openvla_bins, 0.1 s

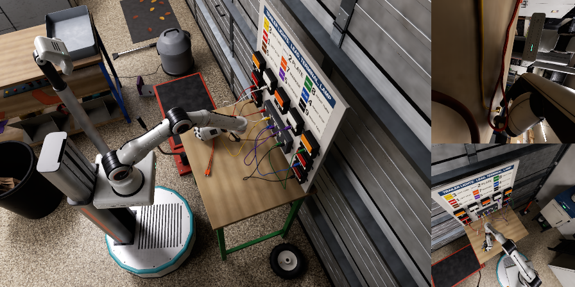R -97 -94 1892, -48 -31 82, -81 52 -28, 11, tips 21 42 177, 22 91 178, 8 57 90, -14 57 93, -30 55 84. Base. Camera 1564, -5 -53 -85

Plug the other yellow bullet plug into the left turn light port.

128 129 128 128 128 128 15 128 132 128 128 125 128 129 132 140 128 128 128 128 128 128 128 128 128
